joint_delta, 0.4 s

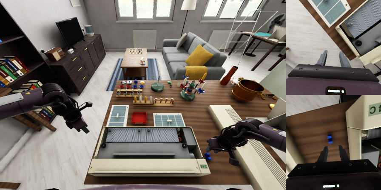R joints 96 91 -129 114 -60 -13 -64, 306 -417 104, 0 0 -100, 12 99 0, 36. L joints 116 72 -129 116 -74 1 -93, 394 339 213, 0 0 -100, -70 -71 0, 40. Torso joints 781. Base. Head 0 45. Camera 135 -1 754, 70 0 -71, 0 -100 0

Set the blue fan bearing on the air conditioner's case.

R479510488487533496429500 L500500500500499501495500 B500500500
